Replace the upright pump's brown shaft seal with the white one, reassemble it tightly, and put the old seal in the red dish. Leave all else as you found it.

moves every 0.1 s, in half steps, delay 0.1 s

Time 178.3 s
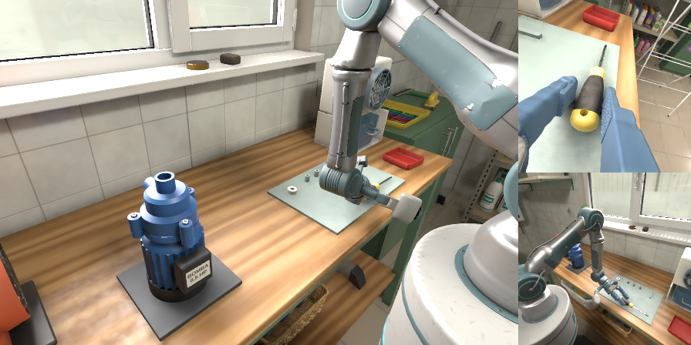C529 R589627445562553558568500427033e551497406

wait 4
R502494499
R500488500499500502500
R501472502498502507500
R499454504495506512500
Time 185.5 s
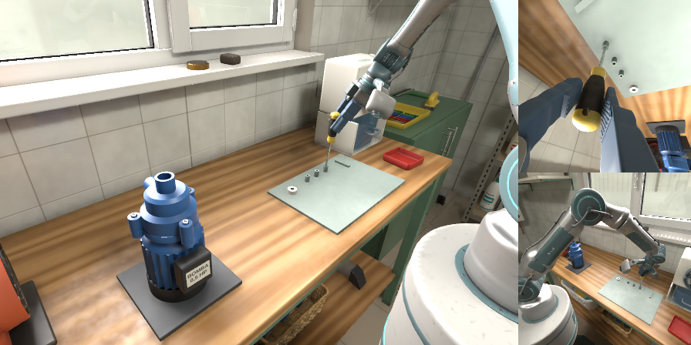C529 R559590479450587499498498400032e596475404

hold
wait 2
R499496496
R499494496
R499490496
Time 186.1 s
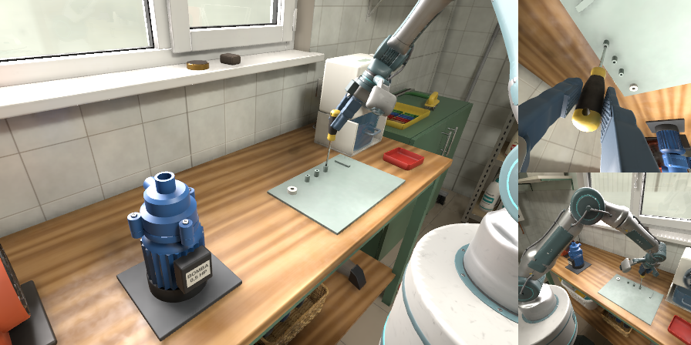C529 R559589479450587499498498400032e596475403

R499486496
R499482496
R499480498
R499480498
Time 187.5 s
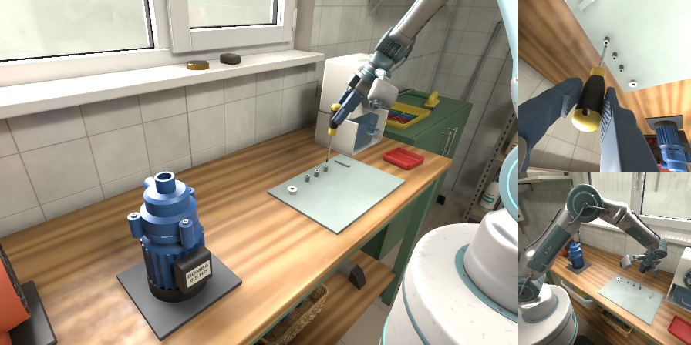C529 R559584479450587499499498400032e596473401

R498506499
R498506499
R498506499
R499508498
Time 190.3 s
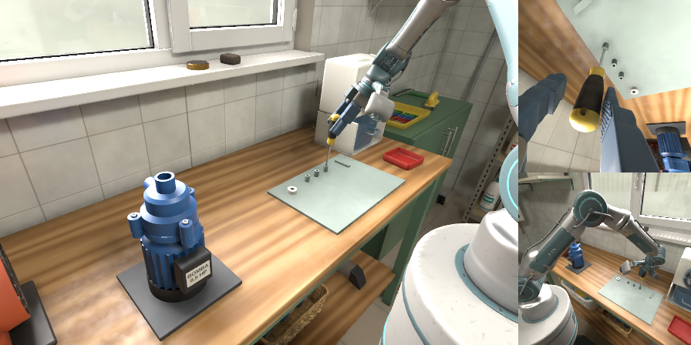C529 R559593479450587499499498400054e596477405

R510464491499502498500
R513450494499508496500
R512444497496518495500
R505450503491534492500
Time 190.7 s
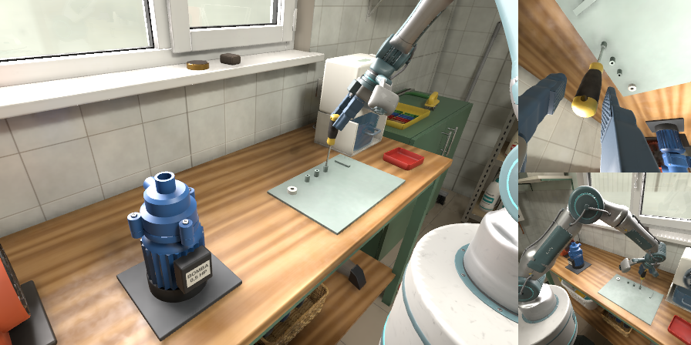C529 R561587478451587500496498400054e597473402

R497464505488548487500
R490478507485560484500
R486484508484566482500
R483488507482568482500
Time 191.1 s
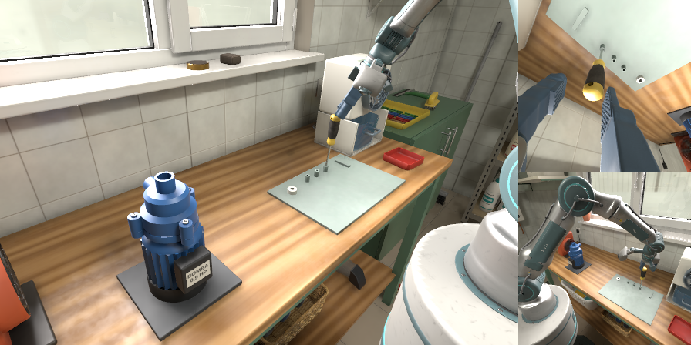C529 R561579480462592508458490410054e593467394

R483486507482568482500
R485488506482568482500
R485488506484570482500
R485488505484570480500
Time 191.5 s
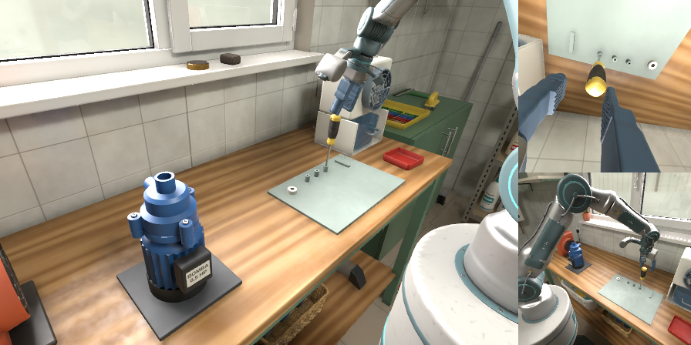C529 R558577482477597510424488437054e588466394

R484486503482568482500
R487488504485562484500
R488492503488554487500
R492492500491538490500
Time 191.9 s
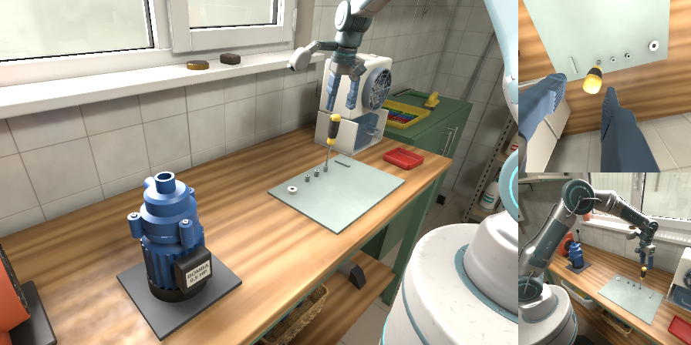C529 R555575483494600505402495481054e582470396

R495494497494524493500
hold
R499498498
R499498498500500500500
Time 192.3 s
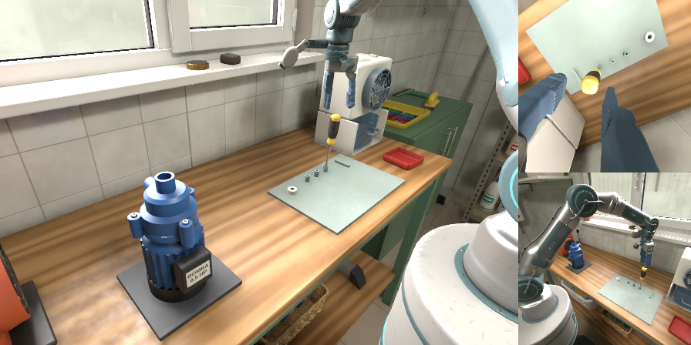C529 R554574483500600500400500501054e579473398

R499498498
hold
hold
R504504499499500502500
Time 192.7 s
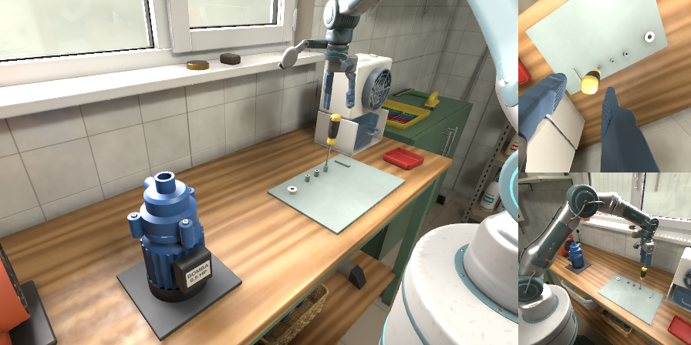C529 R554574484500600500400500501054e579473399

R509514502497500505500
R511530503496500507500
R509542503496500507500
R506552498
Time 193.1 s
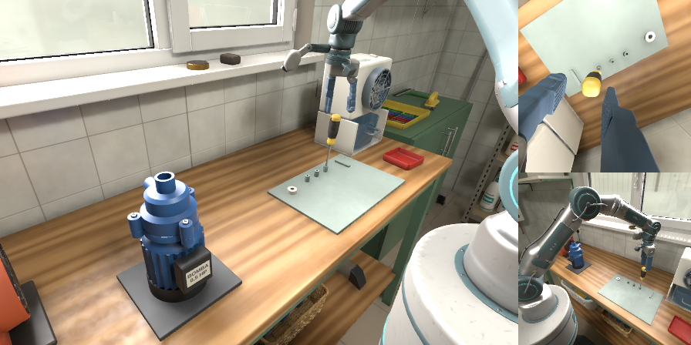C529 R555579484497600498400497501054e580475401

R501554498
R501546496
R503534495
R505518496
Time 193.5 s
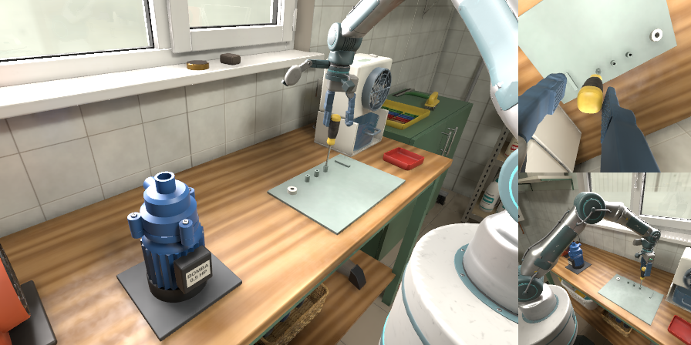C529 R556590484496600497400496501054e580479405

R503508497
hold
hold
hold
R501496498500500500460
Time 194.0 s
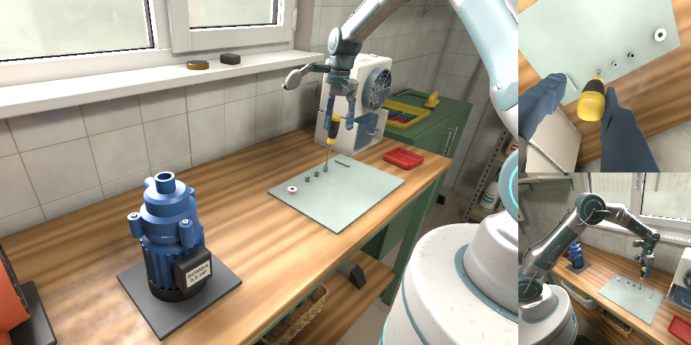C529 R556592484495600497400496501054e580480405

R501496498500500500460
R499498498500500500460
R499498498500500500460
R499498498500500500468
hold
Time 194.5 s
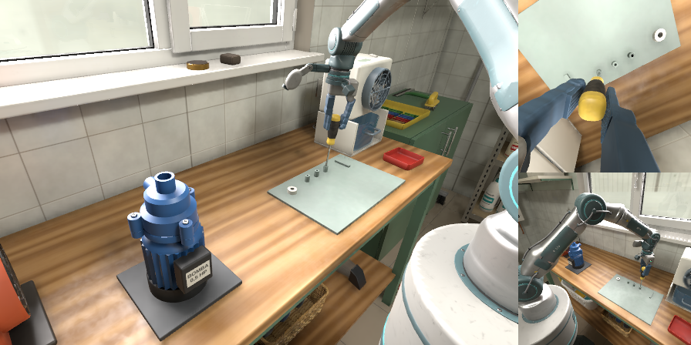C529 R556592484496600497400496501028e580480405

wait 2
R501492498
R501486498
R501474498
R498464494502502499500
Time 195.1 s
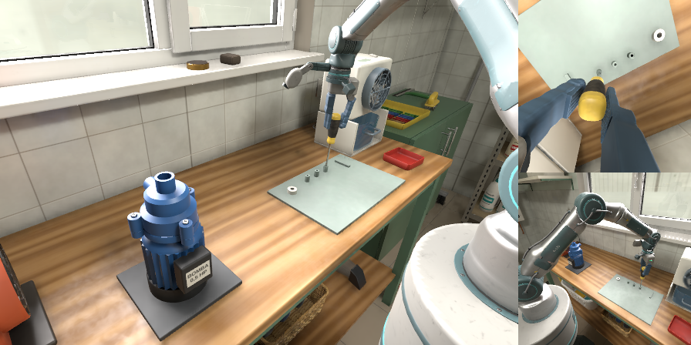C529 R556590484495600497400495501028e581479405

R490450488501508498500
R479440479503514495500
R465430466503522495500
R456424457503528495500
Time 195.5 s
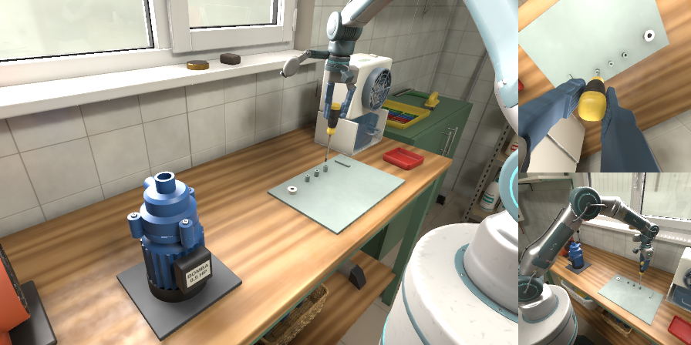C529 R554580482497600498400497509028e580475401

R449422446503530495500
R445424441501530498500
R442426438500530500500
R442426438500530500500
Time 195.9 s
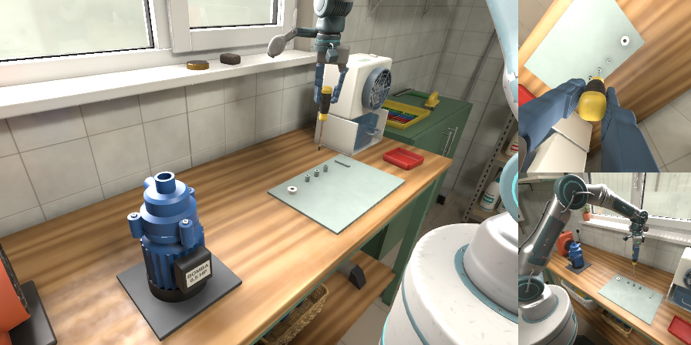C529 R541563469500600501406500533028e576464386

R441428436498530501500
R441430434498530501500
R441430434501530502500
R441432434501530502500
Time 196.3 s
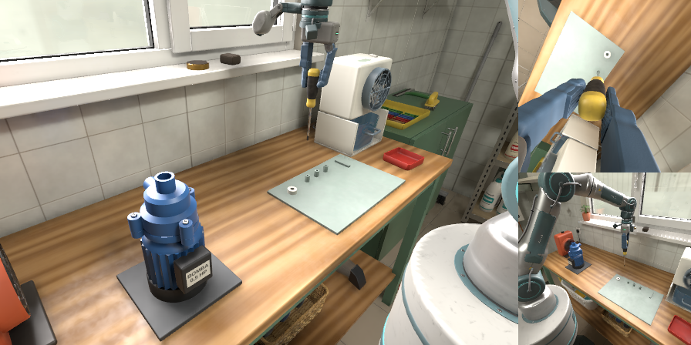C529 R530550458500600500414500551028e574459378

R440438430498530501500
R437446429498530501500
R434456426500532500500
R433462422501532502500
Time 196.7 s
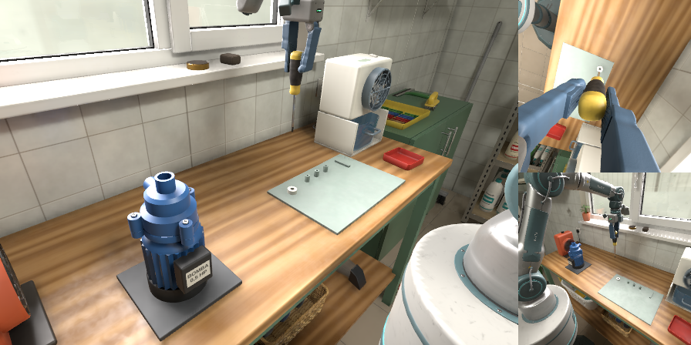C529 R517538444500600500427500568028e572455369

R433464420501532502500
R433464420499534502500
R433466422498534501500
R433468422498534501500
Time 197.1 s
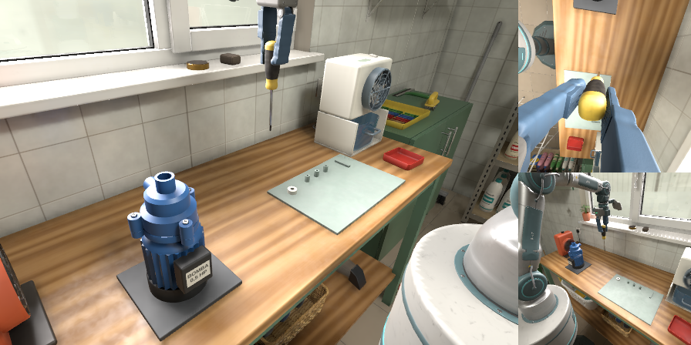C529 R502531427500600501446500584028e570453361

R431474420499534502500
R432478418499534502500
R432488418500534500500
R431494416500534500500
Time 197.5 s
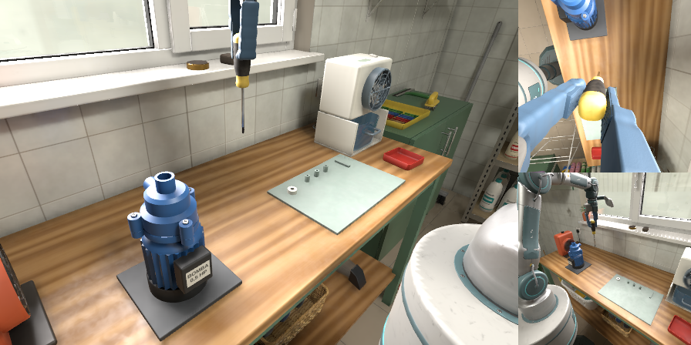C529 R486527409500600501472500596028e564453354

R431502416498534501500
R432502418499534502500
R438510424499530502500
R447516434499522502500
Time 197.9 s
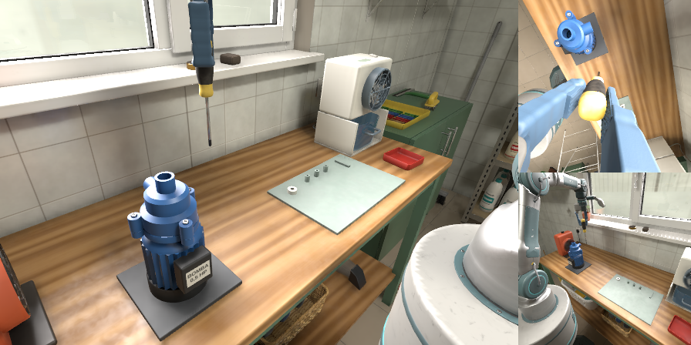C529 R471528392501600501495499600028e557455351

R460524449499514502500
R472526462498508501500
R482520476
R492514486
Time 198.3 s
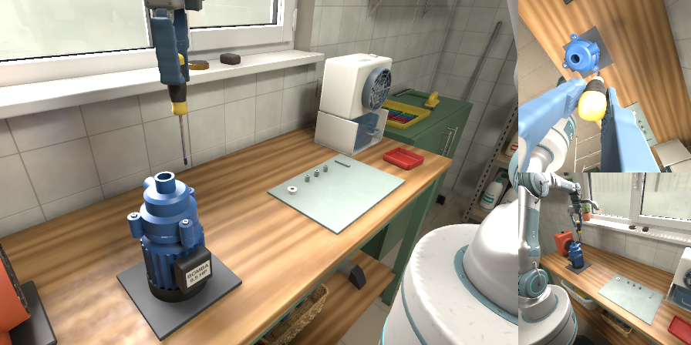C529 R464533384501600500503500600028e553457349

R498506494501500502500
hold
hold
hold
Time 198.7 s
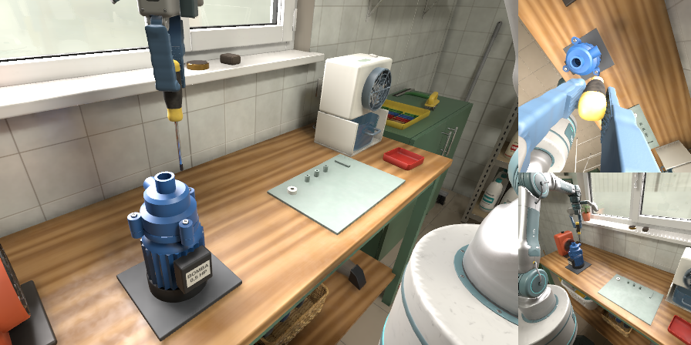C529 R463535383500600500503500600028e552457349

hold
hold
R506496498
R508496500
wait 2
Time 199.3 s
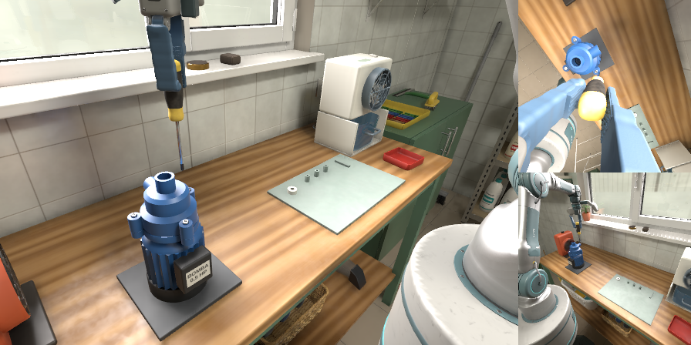C529 R464535383500600500503500600028e552457349

hold
R505502496
R510510493
R513518488500502500500
R516524485
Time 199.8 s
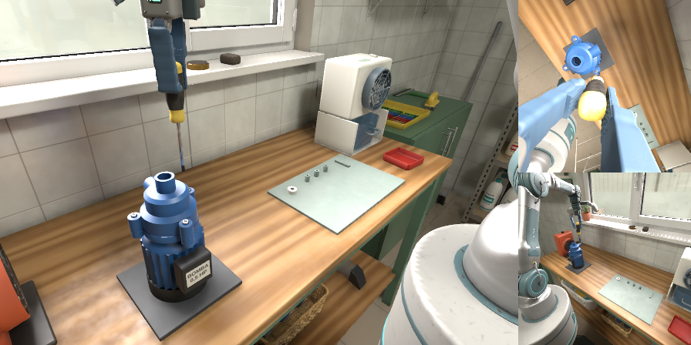C529 R464536383500600500503500600028e553457348

R513524488500502500500
R508518493
R505512496
R504508499
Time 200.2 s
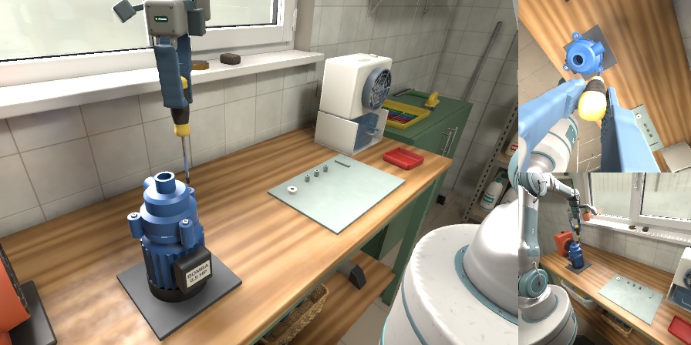C529 R466541381500600500504500600028e554456348

hold
hold
hold
R504504499
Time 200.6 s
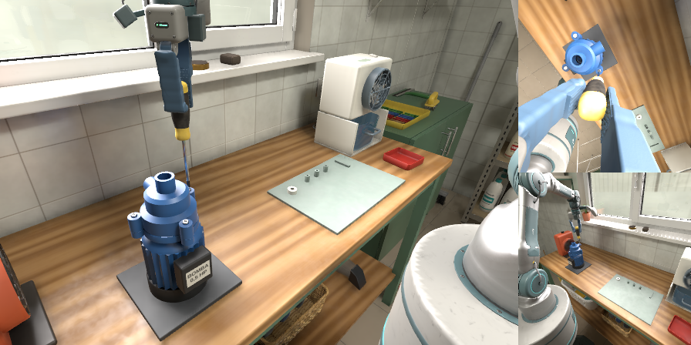C529 R466543381500600500504500600028e553456348

R504510499
R504508499
R504502499
hold
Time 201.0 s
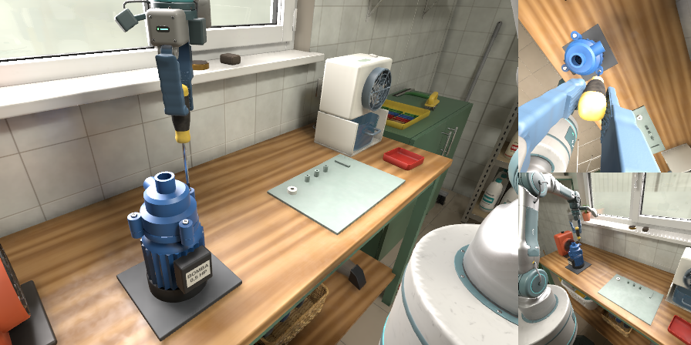C529 R466544381500600500504500600028e553456348

hold
R499502498500484500500
R495500497500462500500
R488500495502428499500
R485500492502400499500
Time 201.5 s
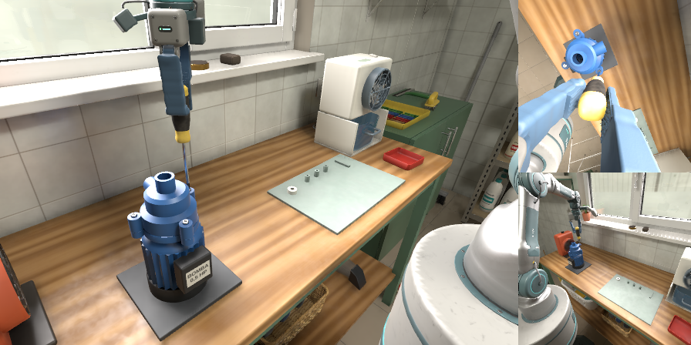C529 R465544381501600500486500599028e552457348

R486500489501384502500
R490500486499382502500
R493498483499382502500
R497498482501382502500
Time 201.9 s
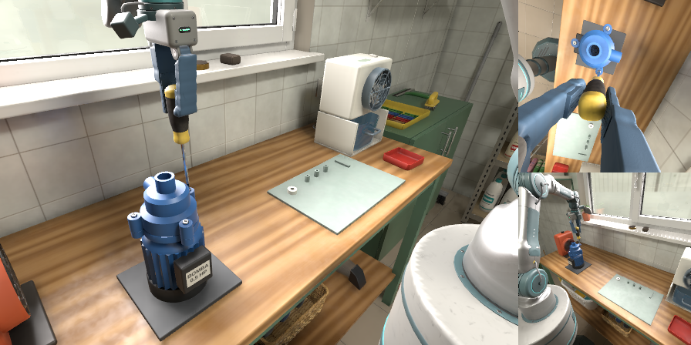C529 R463544379501600500424501565028e550458348

R501498481498382501500
R505498482498382501500
R509498483498384501500
R512498484498384501500
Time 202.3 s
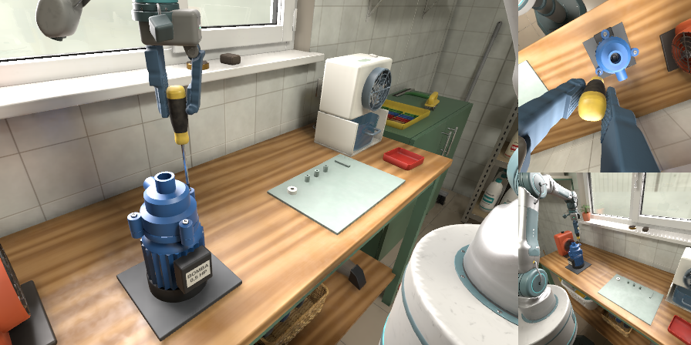C529 R462544375500600501403501475028e551457346

R514498485499382498500
R515498487499382498500
R519498492499382498500
R522498496499384498500
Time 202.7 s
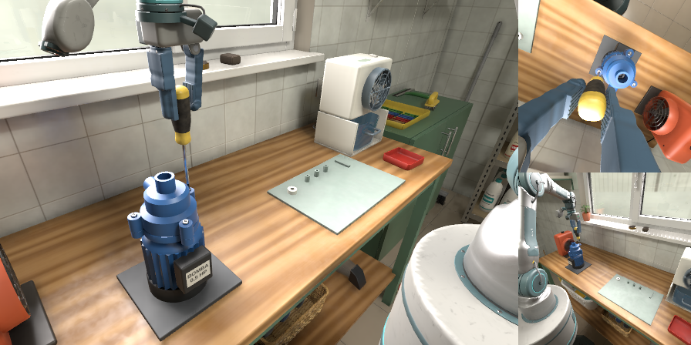C529 R464544373500600501446501416028e553456345

R521498500499384498500
R520498503499382498500
R519498507501382498500
R517498509501382498500
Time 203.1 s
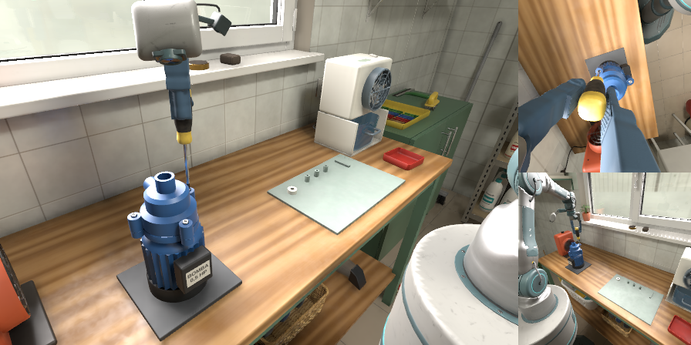C529 R468544373499600500538500408028e557454344

R514498513501384498500
R512498513501384498500
R508498514504382499500
R505498515504382499500
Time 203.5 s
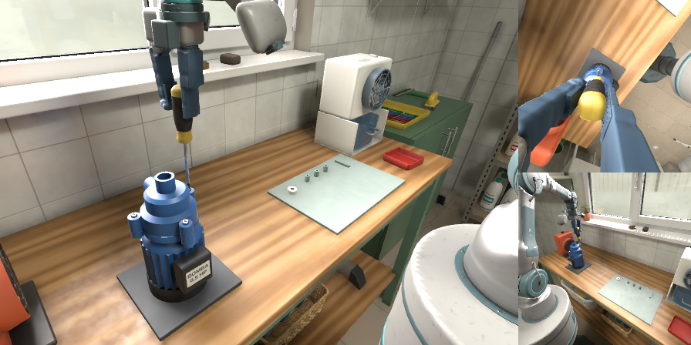C529 R470544376500600499591500457028e557454345

R501498516504382499500
R496498516502382499500
R493498512502384499500
R492498507504392501500
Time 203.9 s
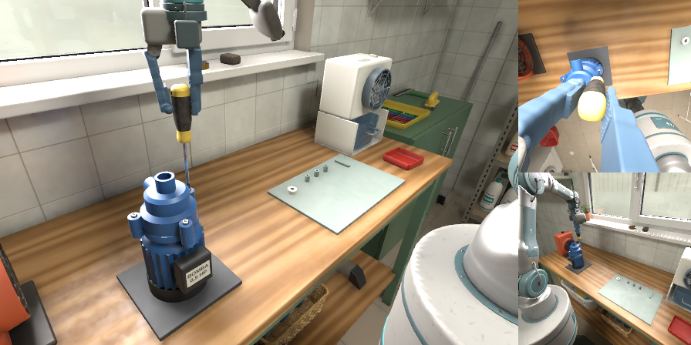C529 R470544379500600499586500550028e555455347

R496498501504430501500
R501498498502472501500
hold
hold
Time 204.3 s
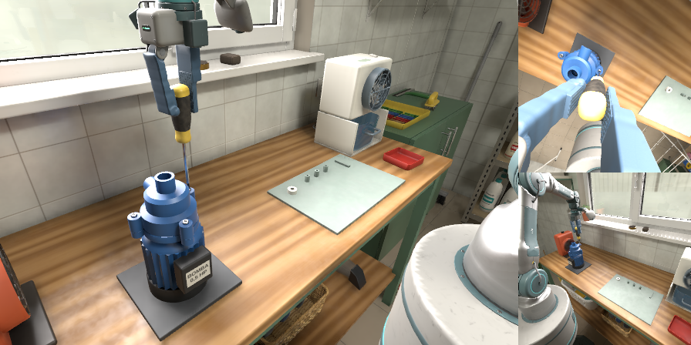C529 R469544380500600500559500581028e555455347

R504492499500510500500
R505486496500524500500
R512486490501562502500
R516490485501600502500
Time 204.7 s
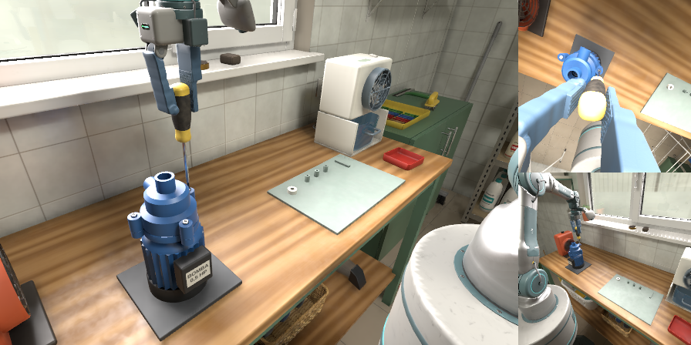C529 R469543380500600500568500573028e556454346

R515494479498620501500
R506496479498622501500
R499498482498622501500
R496498480498624501500
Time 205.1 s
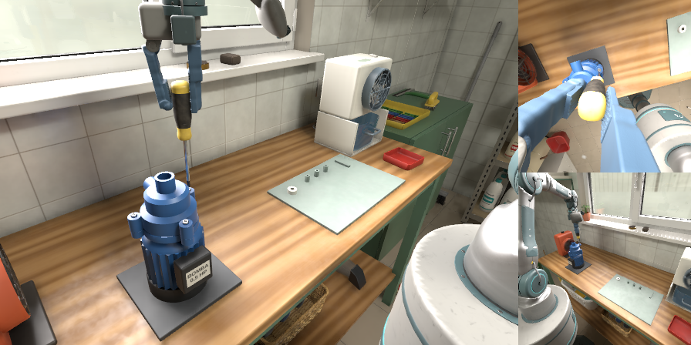C529 R471542376500600501600500507028e558453345

R494496481499624502500
R491496484499622502500
R488496489499622502500
R486498494498622501500
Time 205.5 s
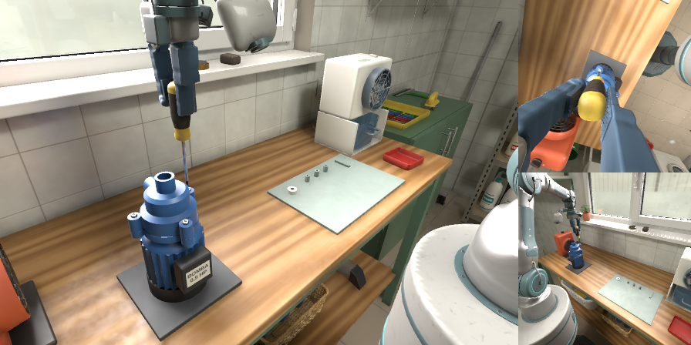C529 R469542373500600501568500427028e557454344

R484498496499624502500
R483496499499624502500
R485496505499622502500
R486496508501622502500
